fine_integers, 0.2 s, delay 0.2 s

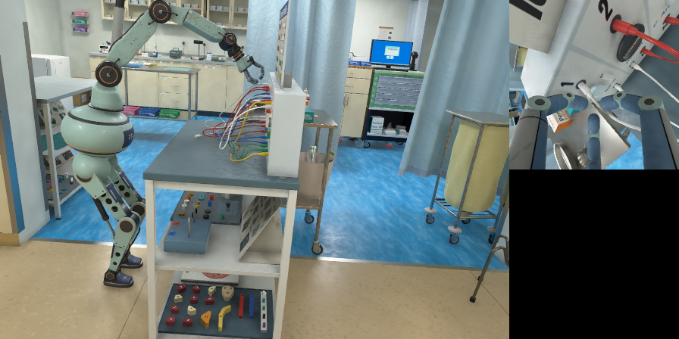R 690 155 1114, 68 1 -74, -74 0 -68, 21, tips 0 -18 133, 16 9 133, -16 9 132. Base. Camera 667 -1878 1336, 2 94 -33, 100 1 7
68963,15472,111354,-17928,17754,-6858,2076,0,-1806,13273,1608,896,13256,-1639,892,13232,0,0,0

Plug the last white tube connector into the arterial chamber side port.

60894,13171,112365,-18727,18890,-6621,2122,0,-1858,13273,1542,887,13266,-1632,878,13238,-1,-15,0
